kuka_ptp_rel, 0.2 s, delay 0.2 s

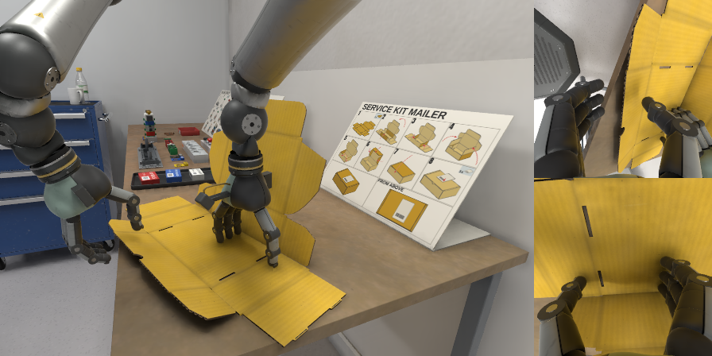R joints 79 31 -106 96 -68 -15 69, 502 -144 19, 6 1 -100, 8 100 1, 107, tips 0 -64 144, 23 60 145, 0 61 147, -23 61 147. L joints 92 -11 -132 126 -71 -41 44, 330 20 40, 42 -4 -91, 90 -8 42, 55, tips 0 37 145, 23 -35 147, 0 -36 147, -23 -35 146. Torso joints 785. Base. Camera 148 -485 310, 73 62 -31, 65 -76 3

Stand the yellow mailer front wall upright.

R: GRIP(104.3)
R: SET_thumb({thumb_x 0.0, thumb_y 1.0, thumb_z 0.4})
L: PTP_REL {A1 -0.18, A2 0.26, A3 -0.12, A4 -0.32, A5 0.50, A6 -0.01, A7 -0.71}
L: GRIP(55.6)
